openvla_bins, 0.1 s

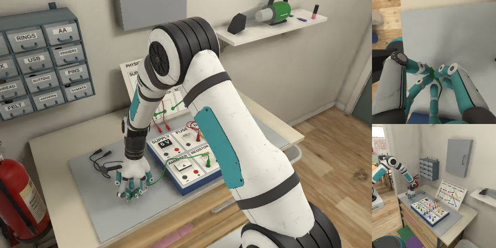R -182 235 923, -12 91 40, 36 -33 87, 36, tips 0 -27 132, 11 -1 140, 15 21 133, -15 21 133, -10 -1 140. Base. Camera 811, 1 -77 -63

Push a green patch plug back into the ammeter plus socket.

128 124 125 128 128 128 59 128 128 128 128 128 128 128 128 128 128 128 128 128 128 128 128 128 128
